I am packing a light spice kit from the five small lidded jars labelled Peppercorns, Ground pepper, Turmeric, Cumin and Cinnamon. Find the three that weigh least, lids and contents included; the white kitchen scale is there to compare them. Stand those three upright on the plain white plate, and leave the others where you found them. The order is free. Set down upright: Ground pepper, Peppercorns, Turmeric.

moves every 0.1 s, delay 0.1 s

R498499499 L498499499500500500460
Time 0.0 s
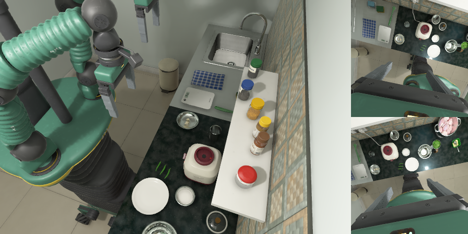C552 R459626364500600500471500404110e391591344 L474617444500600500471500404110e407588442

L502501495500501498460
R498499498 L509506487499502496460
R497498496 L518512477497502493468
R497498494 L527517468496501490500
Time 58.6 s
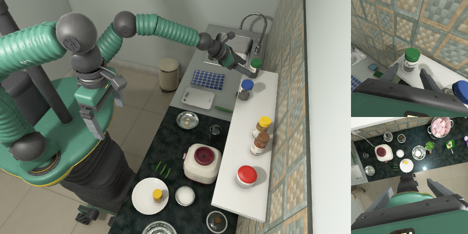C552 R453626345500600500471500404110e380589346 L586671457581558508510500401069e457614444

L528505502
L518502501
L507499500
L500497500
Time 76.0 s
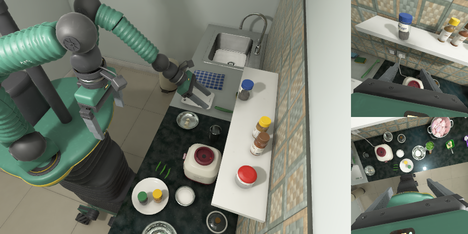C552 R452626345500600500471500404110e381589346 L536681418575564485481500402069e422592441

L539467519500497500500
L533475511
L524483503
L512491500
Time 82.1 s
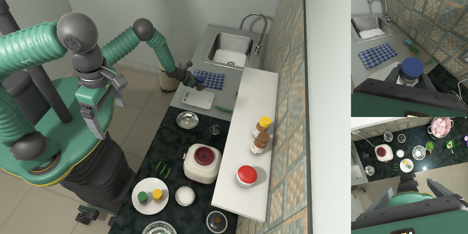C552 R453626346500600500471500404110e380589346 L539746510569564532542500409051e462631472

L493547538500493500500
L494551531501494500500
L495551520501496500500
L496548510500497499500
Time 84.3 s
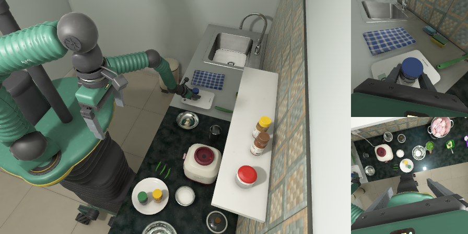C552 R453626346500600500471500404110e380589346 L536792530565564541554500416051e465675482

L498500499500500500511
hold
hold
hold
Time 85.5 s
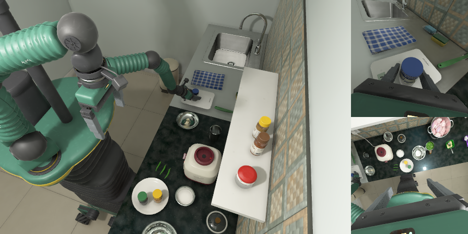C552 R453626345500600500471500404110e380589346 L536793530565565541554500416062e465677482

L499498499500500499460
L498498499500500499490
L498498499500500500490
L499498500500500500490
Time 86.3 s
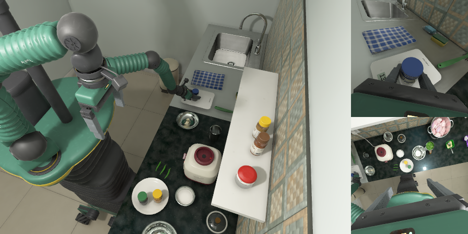C552 R453626345500600500471500404110e380589346 L536793530565564541553500416051e465677482

L498466498e502466501
L497452495e501453500
L496443486501502500500e500446496
L495440475501504500500
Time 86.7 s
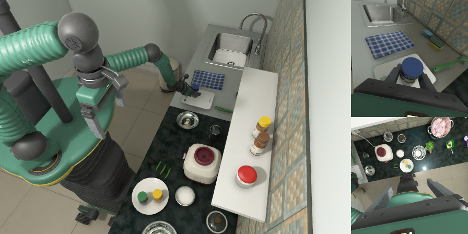C552 R453626346500600500471500404110e381589346 L536780529565564541554500416051e466664482

L492446462500505500500
L490456450500507500500
L489469440500509500500
L488479435500511500500
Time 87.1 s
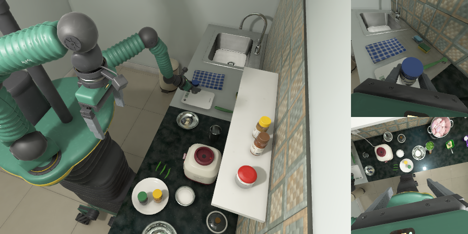C552 R452626345500600500471500404110e381589346 L532757511568564535546500411051e464637473

L487486433500512500500
L486489432500512500500
L486491432500513500500
L485491431500514500500
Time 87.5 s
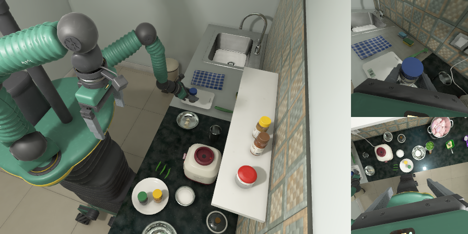C552 R453626345500600500471500404110e381589346 L527752482573564523530500405051e465630463

L484491431500515500500
L483492431500516500500e501494481
L482493432499517500500
L480494432499518500500
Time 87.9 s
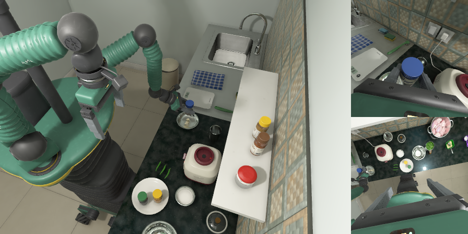C552 R453626345500600500471500404110e381589346 L521749453576564506508501400051e465626453

L480495432500520500500
L481495431500520499500
L481496430500521500500
L479497431500522500500
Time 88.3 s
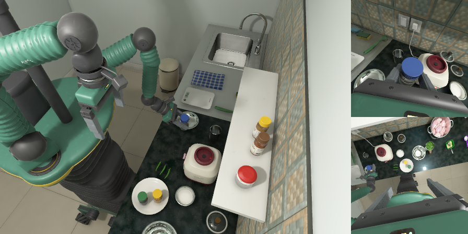C552 R452626346500600500471500404110e381589346 L514747428576564487483501401051e466626446

L475498434499523500500
L470500437499523500500
L467501440500523500500
L465502444500523500500
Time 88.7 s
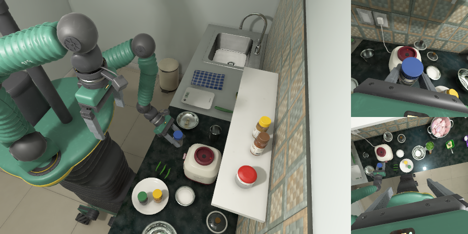C552 R453626345500600500471500404110e381589346 L504747399567564463452500412051e466626436

L462503448500523500500e502507487
L460503452500523500500e502508488
L457504457500523501500e501508486
L454506460500523501500e501509484
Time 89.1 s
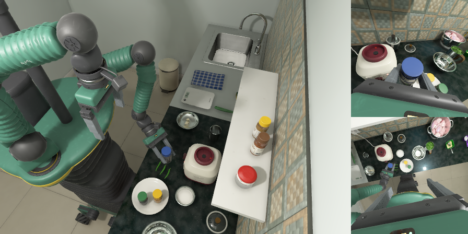C552 R452626345500600500471500404110e381589346 L488749376551564443425501433051e466629428

L454512464500523500500e503516483
L455522468499522500500e507527481
L464536475499518500500e511541482
L479552484500511500500
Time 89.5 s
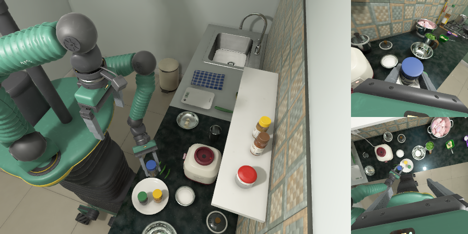C552 R452626345500600500471500404110e381589346 L469755360529564429407501462051e468636420

L490559493500505501500
L496559499
L499550503501500500500
L500537503
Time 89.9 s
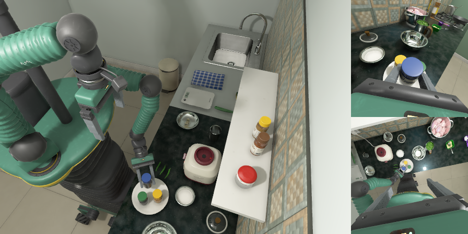C552 R453626345500600500471500404110e381589346 L463782355521564426404500473051e472667414

L500522502
L499508502
hold
hold
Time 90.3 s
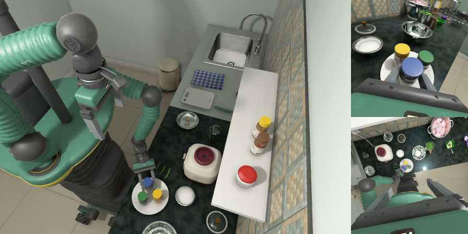C552 R452626345500600500471500404110e381589346 L463790355521564426404500472051e471672414

hold
hold
hold
L500500501
hold
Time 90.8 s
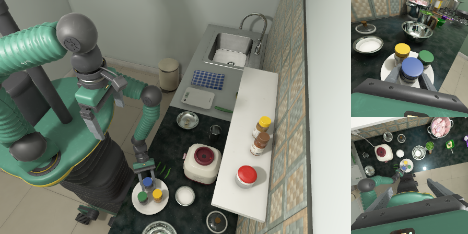C552 R452626345500600500471500404110e381589346 L463790355521565427404500472051e471672414

hold
hold
L499504501
L498509501
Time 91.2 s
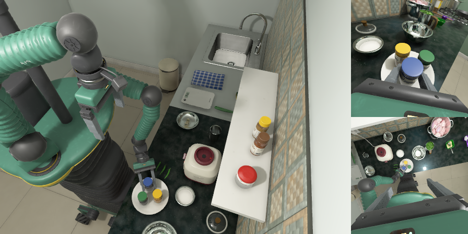C552 R452626345500600500471500404110e381589346 L463792356521565427404500472051e471673414

L498510501
L499508501
L499504501
L499501501500500500510
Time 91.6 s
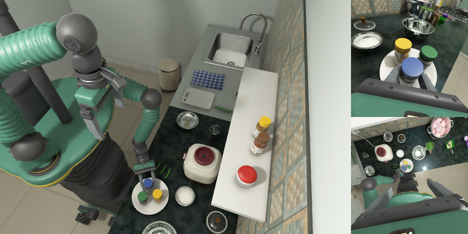C552 R452626345500600500471500404110e381589346 L463795356521565427404500472051e471677414

hold
hold
L499498500
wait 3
L499489501
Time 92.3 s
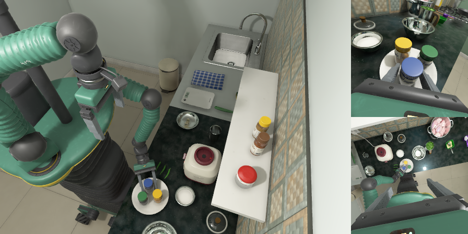C552 R452626345500600500471500404110e381589346 L463796356521565427404500472061e471677414

L499478501
L499466501
L498457502
L498449503503500501500
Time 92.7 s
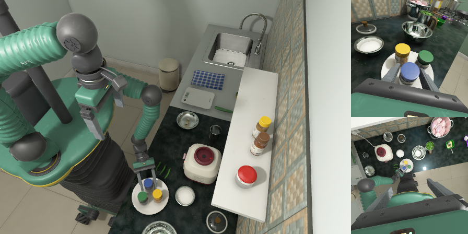C552 R453626345500600500471500404110e381589346 L463785356521565427404500472061e472664415

L498444505506500502540
L497446506508500502540
L497453506509500503540
L497464505508500502529
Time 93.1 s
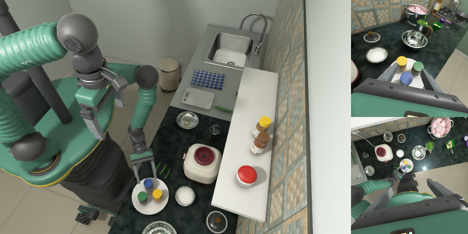C552 R452626345500600500471500404110e381589346 L463763358520572433404500472088e465635415

L498474503506500502500
L499486502
hold
hold
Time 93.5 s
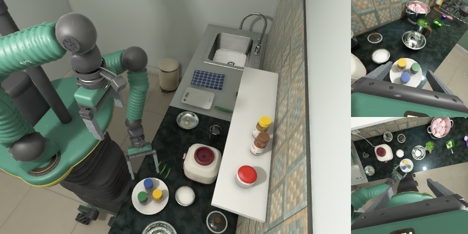C552 R452626345500600500471500404110e381589346 L462754360518577439404500472110e460626416

hold
hold
hold
hold
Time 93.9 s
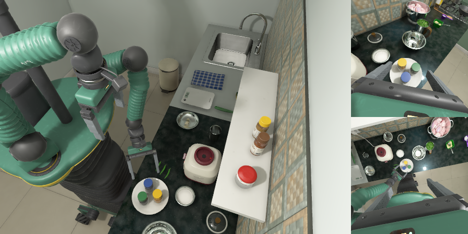C552 R453626345500600500471500404110e381589346 L462754360518577438404500472110e460626416

hold
hold
hold
hold
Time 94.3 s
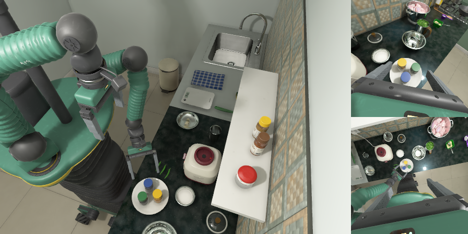C552 R452626345500600500471500404110e381589346 L462754360518577438404500472110e460626416

hold
hold
hold
hold
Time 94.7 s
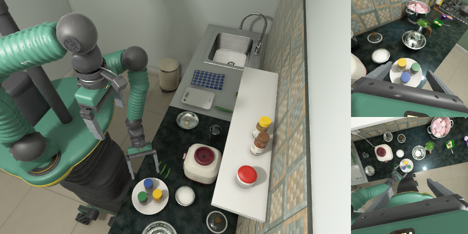C552 R452626345500600500471500404110e381589346 L462754360518577438404500472110e460626416

done
